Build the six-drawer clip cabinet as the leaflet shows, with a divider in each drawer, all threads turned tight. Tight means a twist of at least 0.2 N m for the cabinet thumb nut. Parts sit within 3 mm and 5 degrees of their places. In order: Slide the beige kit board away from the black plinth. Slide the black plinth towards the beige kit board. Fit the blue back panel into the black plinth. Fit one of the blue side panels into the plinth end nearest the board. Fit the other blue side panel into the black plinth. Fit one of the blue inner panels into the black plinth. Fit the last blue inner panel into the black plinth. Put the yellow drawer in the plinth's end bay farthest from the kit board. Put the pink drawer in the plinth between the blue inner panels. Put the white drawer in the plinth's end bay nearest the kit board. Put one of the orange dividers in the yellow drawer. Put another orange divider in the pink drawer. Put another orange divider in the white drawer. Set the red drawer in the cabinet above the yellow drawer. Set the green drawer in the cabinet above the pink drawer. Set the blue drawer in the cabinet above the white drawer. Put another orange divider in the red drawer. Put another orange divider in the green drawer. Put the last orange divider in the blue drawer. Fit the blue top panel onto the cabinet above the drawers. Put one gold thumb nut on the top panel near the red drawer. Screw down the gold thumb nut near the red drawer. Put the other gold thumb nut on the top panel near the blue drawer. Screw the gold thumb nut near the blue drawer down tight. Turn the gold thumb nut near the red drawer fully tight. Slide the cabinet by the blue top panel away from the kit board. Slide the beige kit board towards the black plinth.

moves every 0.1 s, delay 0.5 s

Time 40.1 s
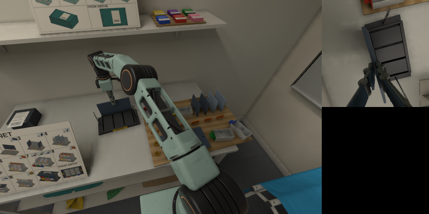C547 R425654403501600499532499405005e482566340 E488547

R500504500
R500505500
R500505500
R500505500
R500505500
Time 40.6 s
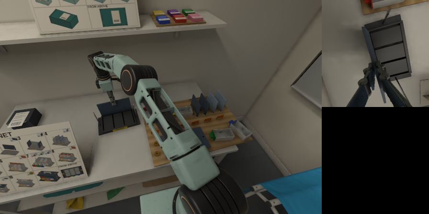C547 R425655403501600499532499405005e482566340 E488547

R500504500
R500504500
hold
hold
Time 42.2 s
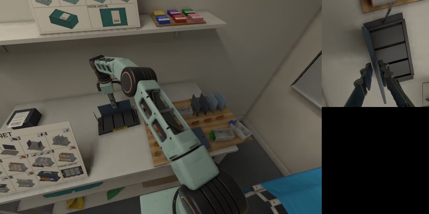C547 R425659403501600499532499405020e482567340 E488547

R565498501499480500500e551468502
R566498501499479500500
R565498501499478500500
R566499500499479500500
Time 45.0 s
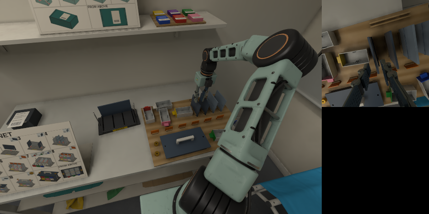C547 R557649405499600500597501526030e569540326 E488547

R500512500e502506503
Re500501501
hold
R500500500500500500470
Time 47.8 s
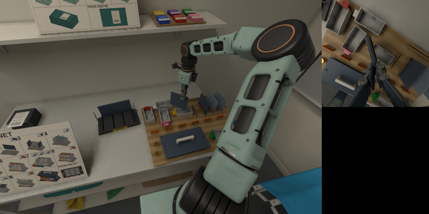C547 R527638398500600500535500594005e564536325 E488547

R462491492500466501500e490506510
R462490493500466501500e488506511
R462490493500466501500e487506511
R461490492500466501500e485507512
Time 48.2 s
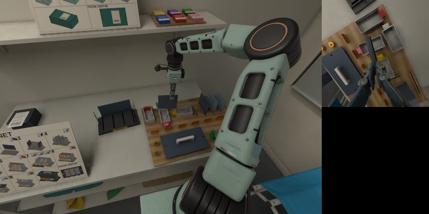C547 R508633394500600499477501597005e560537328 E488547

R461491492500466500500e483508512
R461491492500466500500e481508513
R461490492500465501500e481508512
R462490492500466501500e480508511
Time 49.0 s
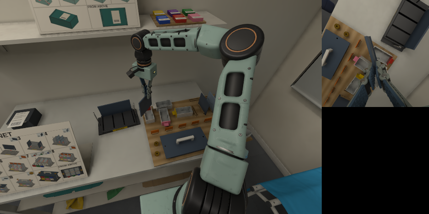C547 R474625388500600499404500529005e547542338 E488547

R476527511500482501500
R487539519500491501500
R493543522
R495546523501500500500
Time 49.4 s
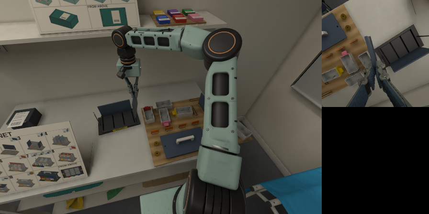C547 R460621385500600498401500485005e536547343 E488547

R496543521e487529511
R497536517
R498527513
R499514508
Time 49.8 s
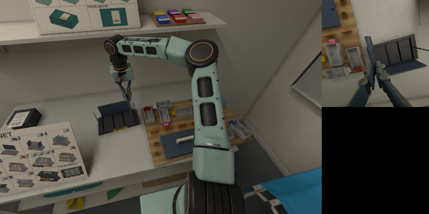C547 R453636392499600497405499468005e528557349 E488547

hold
hold
hold
hold
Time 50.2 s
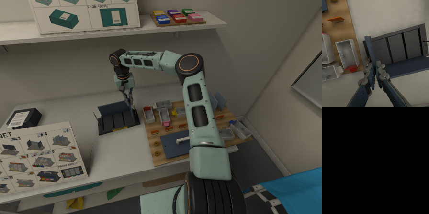C547 R451652399500600498405499468005e523568352 E488547

R500501502
R499501503
R499502504
R499502503
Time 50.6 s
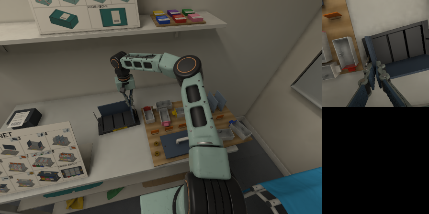C547 R451653400500600498405499468005e523569352 E488547

R499503502501500500500
R499504501
R500505501
R500505500
R500506500
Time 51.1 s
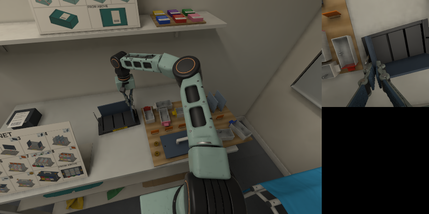C547 R451654402500600498405499468005e522570353 E488547

R500508499
R500500500
hold
hold
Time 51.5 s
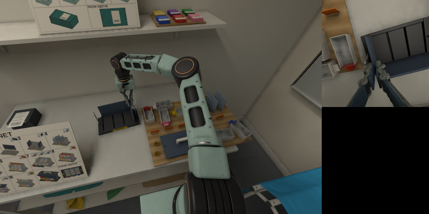C547 R450655402500600499405499468005e522570353 E488547

hold
hold
hold
R500495499
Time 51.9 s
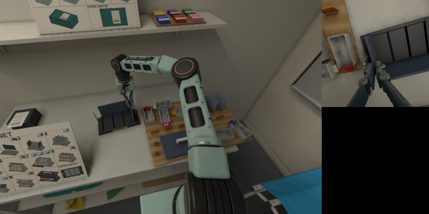C547 R450655402500600499405499468005e522570353 E488547

R500491499
R500492500
hold
hold
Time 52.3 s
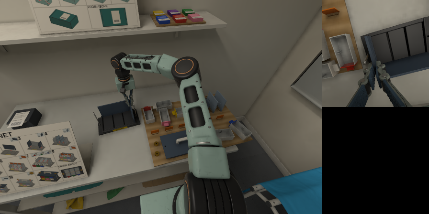C547 R450655402500600499405499468005e522570353 E488547

hold
hold
R500502500
R500504501499499500500
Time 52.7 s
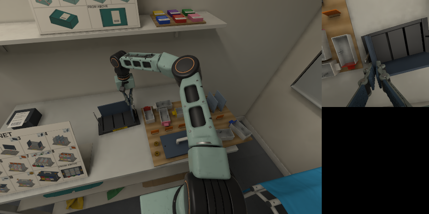C547 R450653402500600499405499468005e522568352 E488547

R499505501
R499505500500500501500
R500505500
R501505500
R499506500
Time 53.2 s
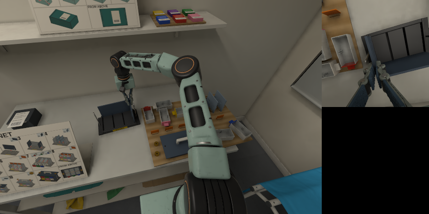C547 R450654402500600499405499468005e521569353 E488547

R499505500
R500505500
R500505499
hold
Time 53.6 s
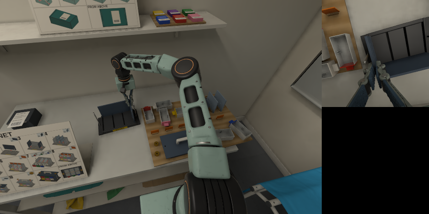C547 R450656402499600499405499468005e521570353 E488547

hold
R500500500
hold
hold
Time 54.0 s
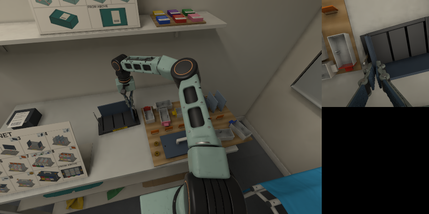C547 R450658402499600499405499468005e521571353 E488547

hold
R500500500500500500514
hold
hold
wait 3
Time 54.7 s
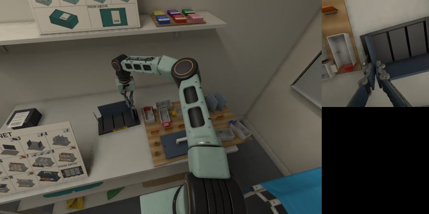C547 R450658402499600499405499468005e521571353 E488547

R500490500
R500478498
R502464491
R506456484500502500510
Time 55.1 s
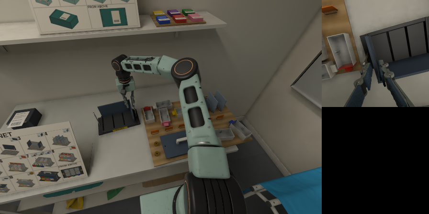C547 R450658402499600499405499467020e521571353 E488547

R517458482499510500500e522470490
R529467486499519499500e529475489
R538483495499526499500
R542496502499531500500
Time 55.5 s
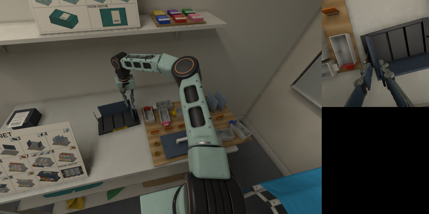C547 R450652401499600499405499468020e523566352 E488547

R544503505499534500500
R543504505499534500500
R543503505499533499500e526491490
R544503506500533499500e525492489
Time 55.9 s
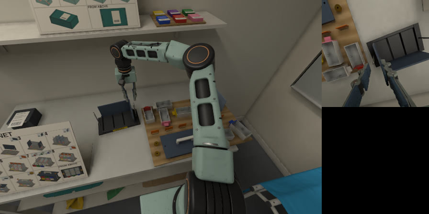C547 R461635395499600499400499492030e534554347 E488547

R543503505500533499500e522491488
R543502505499533500500
R543502505499533500500
R543503505500533499500
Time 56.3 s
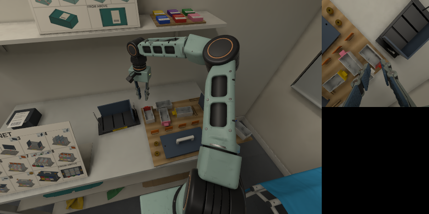C547 R478636397499600499407499536030e547549342 E488547

R543503505500533499500
R542502505500533500500e515495489
R543502505500533500500e515496489
R544502505500533499500e513495490
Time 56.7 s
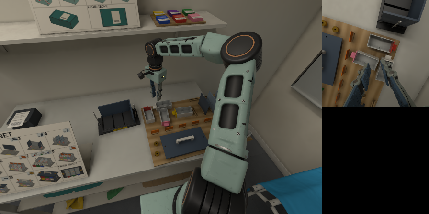C547 R497638399498600499435500576030e556545336 E488547

R543502505500533499500
R544503505500533500500
R544503506500533500500
R543502505500533499500
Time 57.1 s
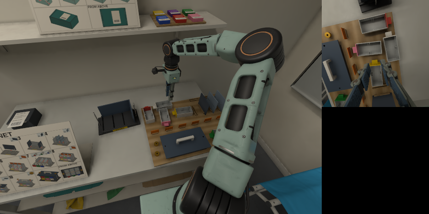C547 R518639402499600499487500599030e563542331 E488547

R541502505500533499500
R543503505500533500500e509503496
R545503505500533500500e510506497
R543503505500533500500e508506498
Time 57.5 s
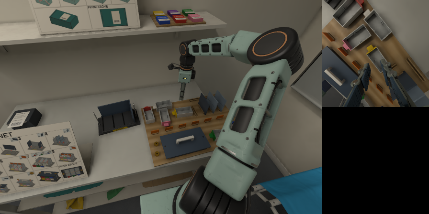C547 R534640404499600500530501595030e567540327 E488547

R541504505500532499500e506506500
R536508504500528499500e506507502
R524515503500519499500
R512519502500509500500
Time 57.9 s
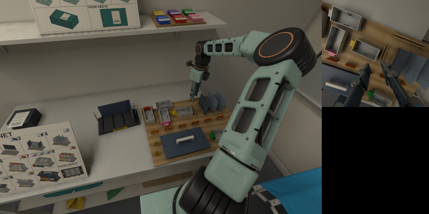C547 R553641406499600500573501569030e571541325 E488547

R504514501
hold
R500500500501500499500
hold
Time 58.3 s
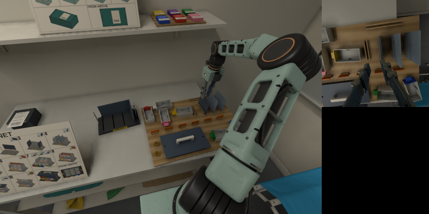C547 R570644408499600500595501530030e573544326 E488547

R500500500
R500501500
R501509500
R501518500
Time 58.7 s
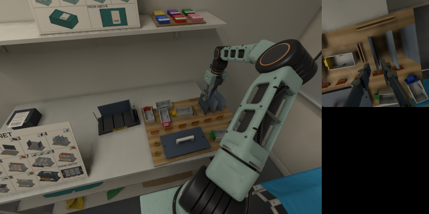C547 R572649408499600500597501526030e574546326 E488547

R501523500499501500500
R500521500
R500512500500500500500
R500504499
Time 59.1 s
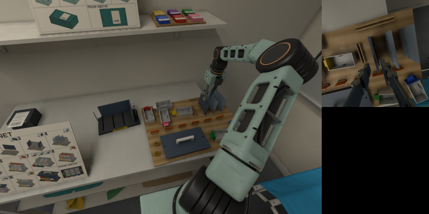C547 R572650408499600500597500526030e574546327 E488547

hold
hold
R500500500500500500470
hold
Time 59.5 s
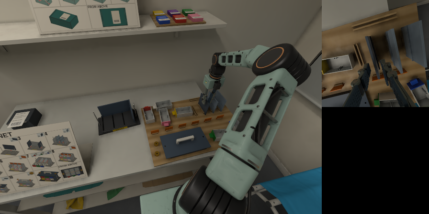C547 R572658408499600499597501525030e575550329 E488547

hold
hold
hold
hold
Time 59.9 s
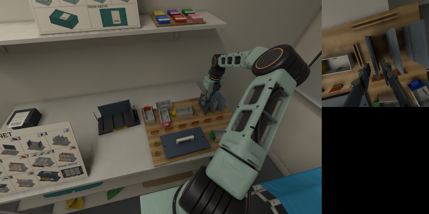C547 R572658408499600500597501525028e575550329 E488547

hold
hold
R500493500
R500485500
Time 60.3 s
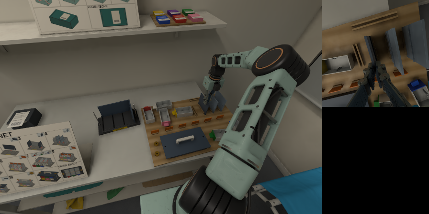C547 R572658408499600500597501525005e575550329 E488547

R500478500
R496475499
R479474496e493483492
R460474491
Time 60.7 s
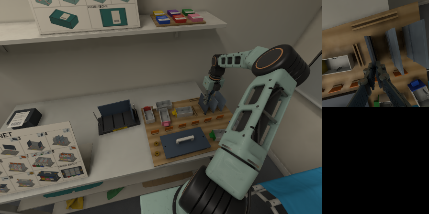C547 R572657408499600499597501525005e574550328 E488547

R446478488500499500500
R439482488
R437484487e476481498
R437485487499499500500e477484498
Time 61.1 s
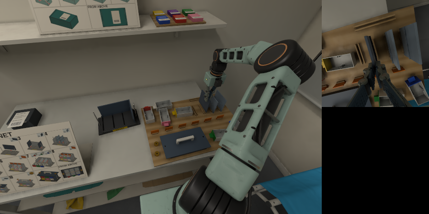C547 R570649408499600500597501525005e572544326 E488547

R437484486e475485499
R438484487500499501500e475487499
R437484487e474489500
R436485486500499501500e473491502
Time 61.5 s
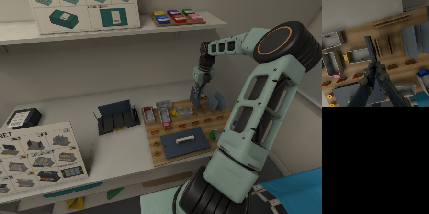C547 R547640403500600500597500526005e563533323 E488547

R437485486e472493503
R438484487e472495504
R437484487500499500500e471497504
R436484487
